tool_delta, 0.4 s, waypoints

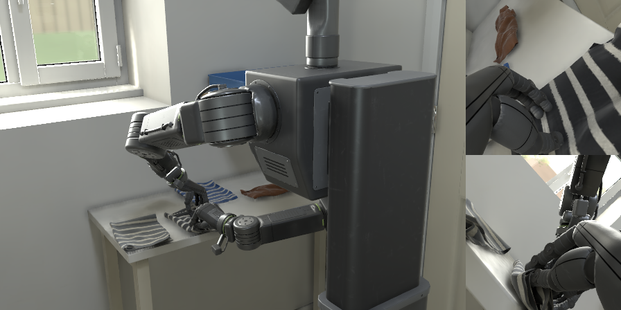R -123 587 1300, -48 60 64, -52 -78 35, 0, tips 15 35 106, 24 43 106, 4 41 107, -11 38 102, -23 40 92. L -130 603 1425, 0 100 0, -82 0 -57, 25, tips 13 -20 104, 18 -58 105, 4 -58 105, -11 -59 102, -23 -60 92. Base. Camera 1420, -1 29 96, 100 3 0

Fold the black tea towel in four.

R500500500t500525489i493487494m500491495r500500500l500501500 L500500503500500500475t502479495i500510497m500505498r500506500l500506500 B500500500
